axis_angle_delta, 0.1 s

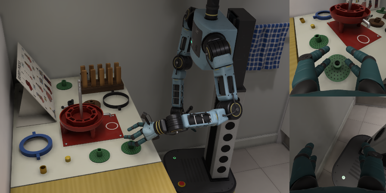R 44 -188 489, -51 -47 -72, -56 82 -13, 112, tips 19 -66 131, 19 66 131, -19 66 131, -19 -66 131. L 487 438 886, 81 -30 -50, -35 -94 0, 38, tips 19 27 131, 19 -27 131, -19 -27 131, -19 27 131. Base. Camera 593 1684 1857, -11 -85 -52, -99 11 3

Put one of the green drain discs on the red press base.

right position: 0.0 0.0 0.0; ring: 0.0 0.0 0.0
left position: 0.0 0.0 -1.8; rotation: 0.38 0.84 0.39 0.2; gripper: 3.8; thumb: 0.0 0.0 0.0; index: 0.0 -0.1 0.0; middle: 0.0 -0.1 0.0; ring: 0.0 0.1 0.0
